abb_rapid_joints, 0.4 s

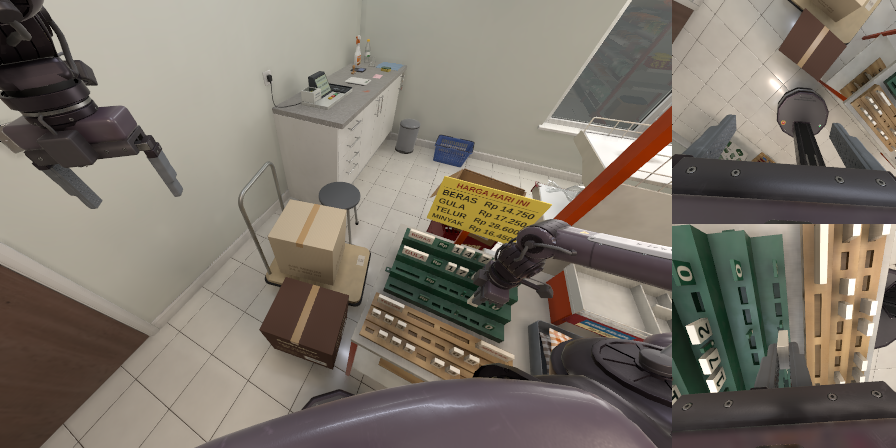R joints 51 95 -84 104 -56 -4 48, 305 -496 185, 0 1 -100, -76 65 0, 11. L joints 156 28 -139 94 -81 54 136, 474 227 596, 0 0 -100, 0 -100 0, 110. Torso joints 899. Base. Head -14 48. Camera 131 -21 829, 65 -16 -74, -24 -97 0
T_ROB_R: MoveAbsJ [50.7,95.5,-84.2,104.3,-56.4,-4.2,48.5], vmax, fine, tool0;
T_ROB_R: g_MoveTo 10.8;
T_ROB_L: MoveAbsJ [155.9,27.5,-139.4,94.4,-80.5,53.6,135.5], vmax, fine, tool0;
T_ROB_L: g_MoveTo 110.0;
Set_torso [899.5];
Set_base [0.0,0.0,0.0];
Set_head [-13.7,47.9];

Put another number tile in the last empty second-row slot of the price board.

T_ROB_R: MoveAbsJ [53.3,91.6,-77.8,86.2,-65.4,2.6,36.2], vmax, fine, tool0;
T_ROB_R: g_MoveTo 0.0;
